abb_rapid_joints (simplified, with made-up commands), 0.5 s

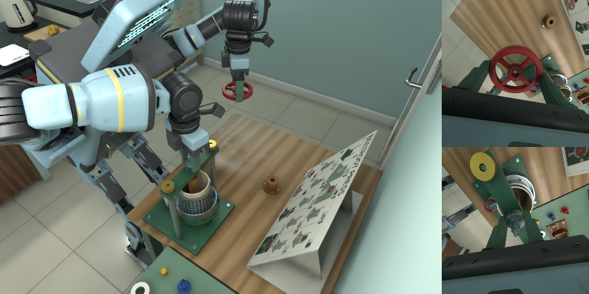R joints 168 24 -117 105 -51 77 170, 452 -96 1018, 0 0 -100, 97 -24 1, 31. L joints 159 40 -95 110 123 -99 110, 419 169 1081, 0 0 -100, 63 -78 0, 88. Torso joints 332. Base. Camera 830 -473 1578, -43 58 -69, 82 58 -3
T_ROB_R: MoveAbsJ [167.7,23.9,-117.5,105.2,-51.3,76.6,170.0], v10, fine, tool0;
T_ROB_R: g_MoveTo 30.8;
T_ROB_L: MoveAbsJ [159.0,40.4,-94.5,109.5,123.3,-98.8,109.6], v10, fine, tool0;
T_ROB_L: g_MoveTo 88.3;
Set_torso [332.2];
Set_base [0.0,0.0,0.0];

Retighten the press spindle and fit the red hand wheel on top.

T_ROB_R: MoveAbsJ [166.4,24.3,-116.0,105.1,-52.3,77.5,167.8], v20, fine, tool0;
T_ROB_R: g_MoveTo 42.8;
T_ROB_L: g_MoveTo 78.6;
Set_base [-0.2,0.1,0.0];
